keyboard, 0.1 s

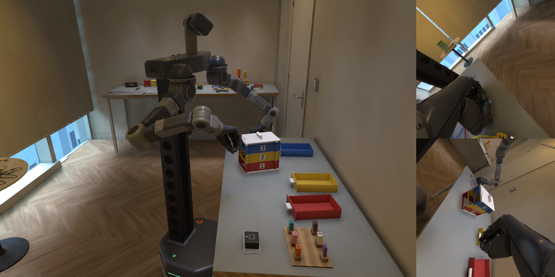R 85 478 1081, 43 90 -5, 36 -13 92, 0, tips 15 42 124, 21 51 126, 5 50 125, -12 51 122, -28 53 109. L 303 730 1804, 0 100 0, 97 0 -25, 0, tips 17 -34 107, 20 -55 108, 6 -43 70, -10 -40 62, -21 -39 56. Base. Camera 1570, -1 36 93, 100 4 0

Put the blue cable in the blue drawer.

L> x1 middle 0 0 -2 ring 0 0 -2
